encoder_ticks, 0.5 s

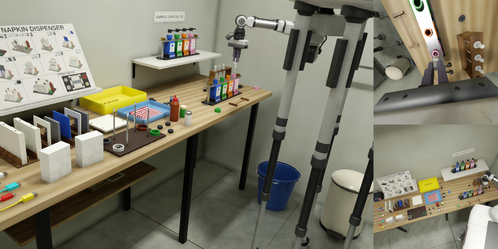R joints 41 99 -84 108 100 -93 129, 698 116 218, 0 0 -100, 88 48 0, 10. Torso joints 657. Base. Camera -1062 1085 581, 86 -34 -38, -33 -94 8
2510,3172,1093,3277,3190,988,3519,10,657,0,0,2048

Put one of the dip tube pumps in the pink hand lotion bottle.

2512,3125,1030,3294,3124,1036,3526,0,658,0,0,2048
